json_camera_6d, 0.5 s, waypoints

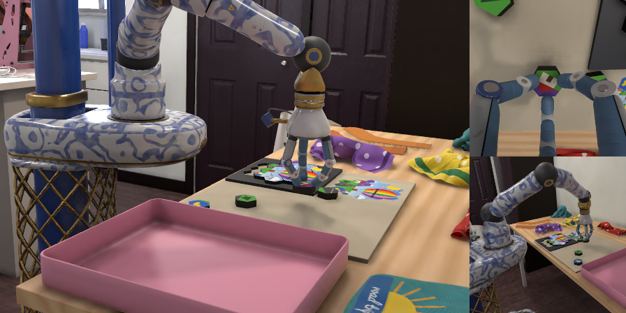R 147 45 1125, -2 97 24, 85 -11 52, 27, tips 0 -21 145, 19 11 146, -18 10 145. Base. Camera 382, 3 -97 -24
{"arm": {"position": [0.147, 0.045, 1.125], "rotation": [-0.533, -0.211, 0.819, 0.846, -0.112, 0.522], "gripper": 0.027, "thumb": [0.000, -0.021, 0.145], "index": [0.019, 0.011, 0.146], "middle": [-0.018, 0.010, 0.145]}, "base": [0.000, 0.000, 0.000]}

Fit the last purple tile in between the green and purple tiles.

{"arm": {"position": [0.136, 0.011, 1.260], "rotation": [-0.736, -0.185, 0.652, 0.677, -0.170, 0.716], "gripper": 0.012, "thumb": [0.000, -0.007, 0.139], "index": [0.001, 0.001, 0.135], "middle": [0.000, 0.000, 0.135]}, "base": [0.000, 0.000, 0.000]}
